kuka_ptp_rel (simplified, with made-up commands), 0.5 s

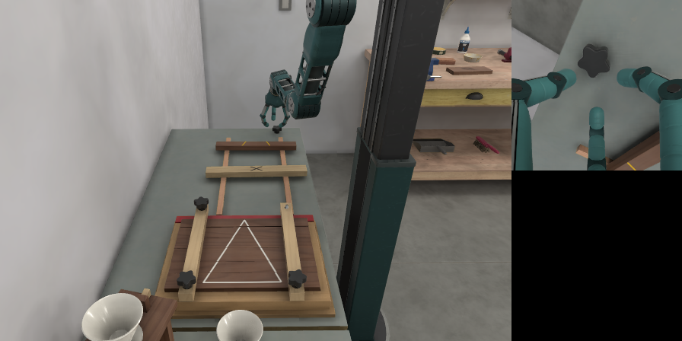R joints 77 17 80 -10 -50 -162, 184 -491 60, 6 -14 -99, 1 99 -14, 50, tips 0 -34 152, 29 17 153, -29 17 152. Torso joints 811. Base. Camera 286 1035 739, -1 -86 -52, -100 2 -1

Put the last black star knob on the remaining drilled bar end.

PTP_REL {A1 1.44, A2 8.27, A3 -14.71, A4 -0.38, A5 -0.87, A6 -1.42}
GRIP(50.2)
